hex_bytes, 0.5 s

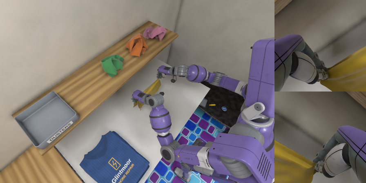R 168 860 708, -18 97 16, -74 -24 63, 0, tips 15 43 123, 22 53 126, 5 40 121, -12 47 122. L 3 862 510, -18 97 15, 74 23 -63, 0, tips 18 -41 125, 22 -52 126, 4 -49 125, -13 -47 122. Base. Camera 1826, 0 83 56, 100 0 0

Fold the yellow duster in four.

80577A72F7C181A806FF38008008008008008008008008008008008007FD87572486C82B812FFF800800800800800800800800800800800800800800800
